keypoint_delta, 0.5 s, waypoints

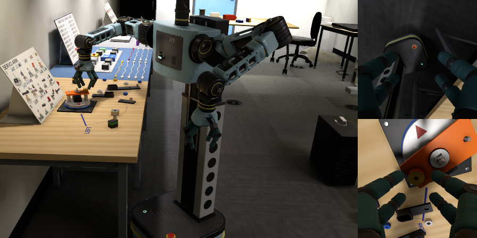R -444 563 1807, 0 100 4, -97 -1 26, 35, tips 18 -25 131, 19 26 131, -19 26 131, -19 -25 131. L 104 538 1143, -5 98 17, -96 0 -29, 54, tips 19 35 131, 19 -35 131, -19 -35 131, -19 35 131. Base. Camera 674, 2 37 93, 100 -6 0

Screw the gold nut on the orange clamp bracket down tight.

R501512505508498510499499510t500500500i500500501m500500500r500500501 L500500500496500498505500501t500499500i500500500m500500500r500500500 B500500500
